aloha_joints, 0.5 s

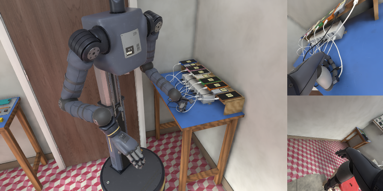R joints -28 13 17 131 29 -71 -14, 340 -300 169, 0 0 -100, 99 17 0, 96, tips 15 -12 123, 21 106 124, 4 106 125, -13 107 122, -28 104 102. L joints -20 11 -17 101 -33 -96 115, 264 305 5, -1 6 -100, 8 -99 -6, 0, tips 17 -37 105, 19 -54 108, 7 -45 63, -10 -42 57, -22 -42 51. Torso joints 887. Base. Camera 752 -672 830, -55 64 -54, 78 62 -5
[-0.354, 0.192, -0.292, 1.763, -0.570, -1.673, 2.011, 0.00, 0.017, -0.037, 0.105, 0.019, -0.054, 0.108, 0.007, -0.045, 0.063, -0.010, -0.042, 0.057, -0.022, -0.042, 0.051, -0.482, 0.230, 0.296, 2.295, 0.497, -1.233, -0.241, 1.00, 0.015, -0.012, 0.123, 0.021, 0.106, 0.124, 0.004, 0.106, 0.125, -0.013, 0.107, 0.122, -0.028, 0.104, 0.102, 0.887, 0.000, 0.000, 0.000]

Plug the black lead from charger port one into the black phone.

[-0.429, 0.259, -0.148, 2.016, -0.463, -1.825, 1.933, 0.00, 0.020, -0.052, 0.097, 0.022, -0.040, 0.098, 0.007, -0.044, 0.064, -0.010, -0.043, 0.056, -0.021, -0.041, 0.052, -0.482, 0.230, 0.295, 2.293, 0.497, -1.230, -0.242, 1.00, 0.015, -0.012, 0.123, 0.021, 0.106, 0.124, 0.004, 0.106, 0.125, -0.013, 0.107, 0.122, -0.028, 0.104, 0.102, 0.887, 0.000, 0.000, 0.000]
